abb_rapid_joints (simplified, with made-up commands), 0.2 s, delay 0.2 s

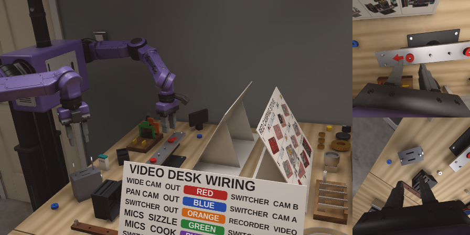R joints 125 78 59 118 -48 -109 112, 431 -340 251, 0 0 -100, 63 78 0, 39. L joints 93 12 71 63 -51 -89 -121, 591 45 142, -1 -1 -100, -28 -96 2, 39. Torso joints 806. Base. Camera 1196 -1230 755, -38 85 -37, 92 38 -8
T_ROB_R: MoveAbsJ [125.2,77.7,58.5,117.9,-47.5,-108.6,111.8], v10, fine, tool0;
T_ROB_R: g_MoveTo 38.6;
T_ROB_L: MoveAbsJ [93.5,11.6,71.1,63.2,-51.2,-89.4,-120.8], v10, fine, tool0;
T_ROB_L: g_MoveTo 39.0;
Set_torso [806.0];
Set_base [0.0,0.0,0.0];

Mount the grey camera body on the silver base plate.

T_ROB_R: MoveAbsJ [125.1,77.7,58.5,118.0,-47.8,-108.4,111.7], v10, fine, tool0;
T_ROB_L: MoveAbsJ [96.5,12.8,68.9,67.0,-40.4,-82.8,-114.3], v150, fine, tool0;
Set_torso [807.3];
